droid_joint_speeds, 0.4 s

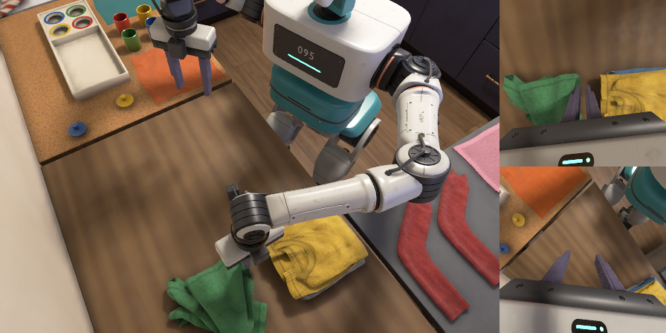R joints 128 40 -94 104 124 -103 44, 378 -165 212, 0 0 -100, -39 92 0, 62. L joints 105 25 -104 65 -75 88 -70, 579 185 47, 0 0 -100, -95 31 0, 12. Torso joints 215. Base. Camera 735 323 808, -39 -34 -86, -65 76 -1

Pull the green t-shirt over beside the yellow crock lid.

[0.00, 0.00, 0.00, 0.00, 0.00, 0.00, 0.00, 0.52, -0.06, 0.01, -0.01, 0.00, -0.03, -0.06, -0.01, 0.90, 0.000, 0.000, 0.000, 0.000]
